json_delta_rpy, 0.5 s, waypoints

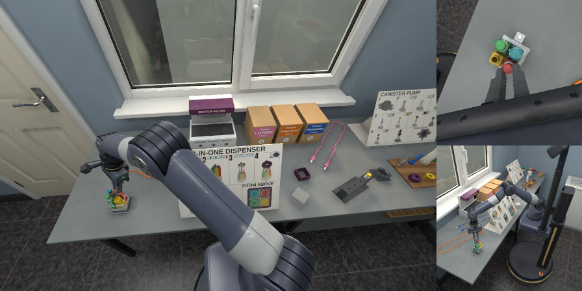R 404 515 116, -22 23 -95, 72 70 0, 14. Base. Head -6 49. Camera 18 146 774, 66 -7 -75, -10 -99 0

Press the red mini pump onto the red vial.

{"arm": {"position": {"x": 2.1, "y": -7.2, "z": 28.7}, "rotation": {"roll": -0.1, "pitch": 0.3, "yaw": -0.5}, "grip": 0.25}, "base": {"forward": 0.1, "left": -0.2, "turn_left": 0.0}, "head": {"pan": -0.1, "tilt": 0.0}}
